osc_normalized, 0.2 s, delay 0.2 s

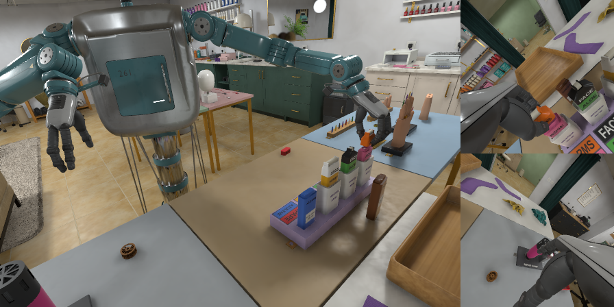R 462 -97 1100, 0 0 -100, 100 0 0, 96, tips 15 -12 123, 21 106 124, 4 106 125. L 401 687 994, 0 0 -100, -88 -48 0, 18, tips 15 -31 124, 20 -64 125, 5 -64 125. Base. Camera 1006 220 1316, -89 7 -45, 12 99 -10

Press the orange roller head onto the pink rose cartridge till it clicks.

[0.000, 0.000, 0.000, 0.000, 0.000, 0.000, -1.00, 0.000, 0.000, 0.000, 0.000, 0.000, 0.000, 0.000, 0.000, 0.000, 0.000, -0.004, -0.093, 0.000, 0.000, 0.000, 0.94, 0.000, 0.000, 0.000, 0.000, 0.000, 0.000, 0.000, 0.000, 0.000, 0.000, 0.000, 0.000]
